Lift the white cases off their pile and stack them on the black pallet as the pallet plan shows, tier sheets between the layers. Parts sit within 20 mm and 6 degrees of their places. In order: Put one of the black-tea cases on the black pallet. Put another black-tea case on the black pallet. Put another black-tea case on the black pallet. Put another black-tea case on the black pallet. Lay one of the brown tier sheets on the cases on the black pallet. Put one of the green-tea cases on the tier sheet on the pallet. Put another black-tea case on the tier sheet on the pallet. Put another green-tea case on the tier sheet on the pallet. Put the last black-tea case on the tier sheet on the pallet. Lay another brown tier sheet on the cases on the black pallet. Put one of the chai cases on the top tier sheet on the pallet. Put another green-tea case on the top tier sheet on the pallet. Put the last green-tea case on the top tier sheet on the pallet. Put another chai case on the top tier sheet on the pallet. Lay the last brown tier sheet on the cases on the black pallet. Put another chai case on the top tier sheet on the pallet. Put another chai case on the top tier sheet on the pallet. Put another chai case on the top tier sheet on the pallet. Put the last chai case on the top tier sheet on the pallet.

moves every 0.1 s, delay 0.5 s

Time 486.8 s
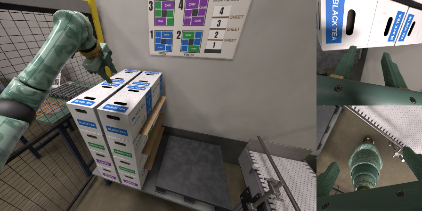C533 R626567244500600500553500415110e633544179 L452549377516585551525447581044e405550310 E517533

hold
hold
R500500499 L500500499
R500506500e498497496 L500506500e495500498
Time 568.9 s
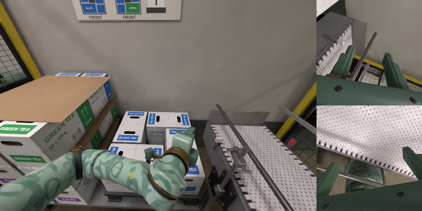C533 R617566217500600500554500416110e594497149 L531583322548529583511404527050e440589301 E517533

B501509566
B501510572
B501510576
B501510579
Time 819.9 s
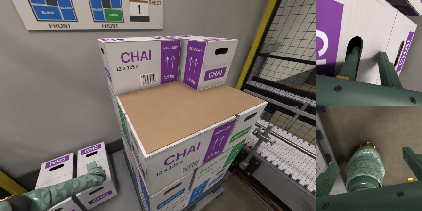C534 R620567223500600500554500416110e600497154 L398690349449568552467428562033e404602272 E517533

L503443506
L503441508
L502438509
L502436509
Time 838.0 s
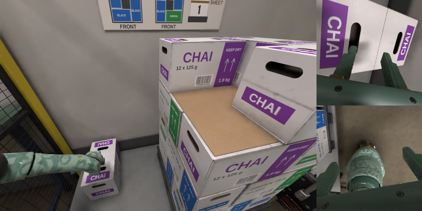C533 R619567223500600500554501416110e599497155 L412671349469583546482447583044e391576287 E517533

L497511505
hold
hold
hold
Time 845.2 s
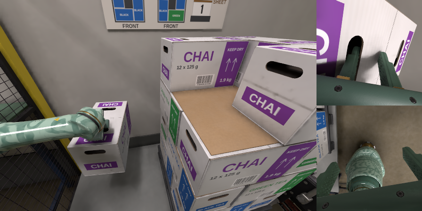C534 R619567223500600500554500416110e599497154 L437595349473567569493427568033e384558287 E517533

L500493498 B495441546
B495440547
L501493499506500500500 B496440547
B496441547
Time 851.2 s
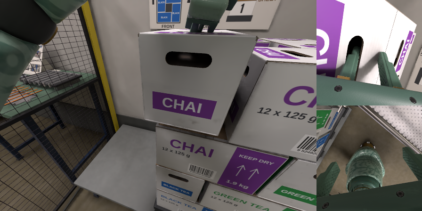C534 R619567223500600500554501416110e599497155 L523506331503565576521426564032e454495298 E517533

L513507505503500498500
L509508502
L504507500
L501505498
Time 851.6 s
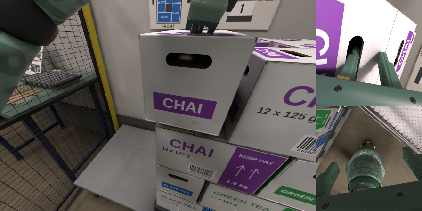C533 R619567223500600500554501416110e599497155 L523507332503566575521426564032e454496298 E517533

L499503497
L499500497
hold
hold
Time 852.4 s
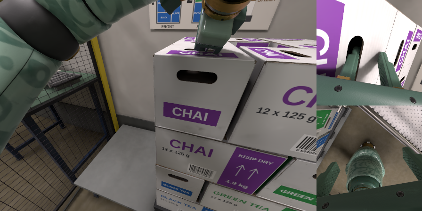C533 R619567223499600500554501416110e599497155 L529515335503566575521426564032e458502302 E517533

L499494491487500504500
L500486484485500505500
L501475477489500503500
L500467475
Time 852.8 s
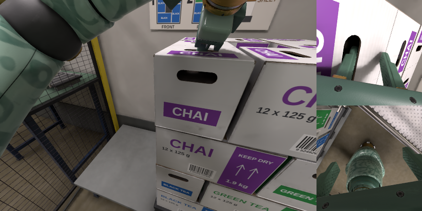C533 R619567223500600501554501416110e599497155 L529516336502571571522431569039e460502302 E517533

L494462479501500501500
L485460487505500501500
L472463497508500500500
L460468505510500500521
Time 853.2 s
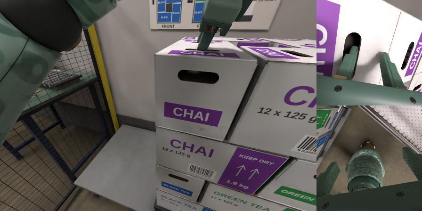C534 R619567223500600500554500416110e599497155 L529512331497582557525446580038e464497297 E517533

L453475512509500500500
L451480515508500501540
L452484515507500501540
L454485514507500501540
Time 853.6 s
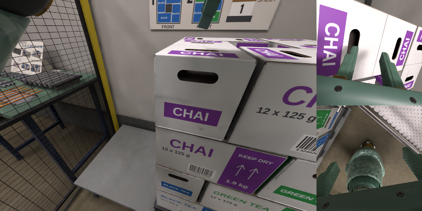C533 R619567223499600500554501416110e599497155 L525496324496581559526444578038e464487287 E517533

L464489511505499500518
L476492507503499500500
L488495503
hold
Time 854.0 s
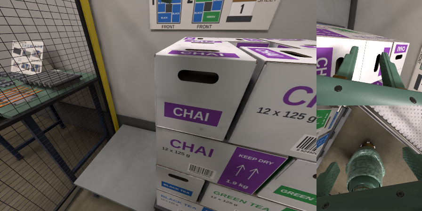C533 R619567223499600500554501416110e599497155 L505486329496572569527434570046e448484287 E517533

hold
hold
hold
hold
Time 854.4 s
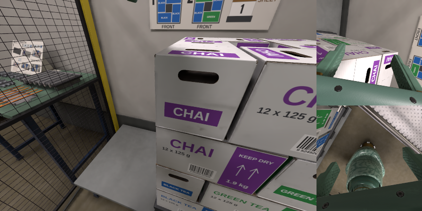C533 R619567223499600501554501416110e599497155 L492482334496567574526429566080e435486289 E517533

hold
hold
hold
hold
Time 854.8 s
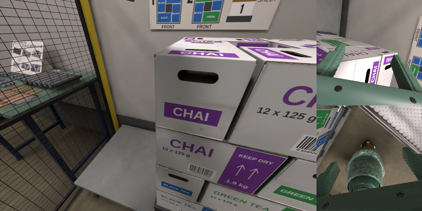C533 R619567223500600501554501416110e599497155 L491482334496567574526430566080e434486289 E517533

hold
hold
hold
hold
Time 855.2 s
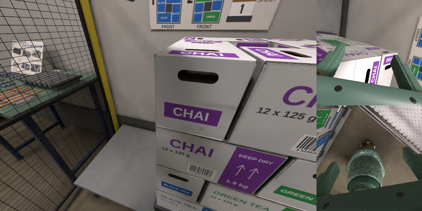C533 R619567223500600500554501416110e599497155 L491482334496567574526430566080e434486289 E517533

done
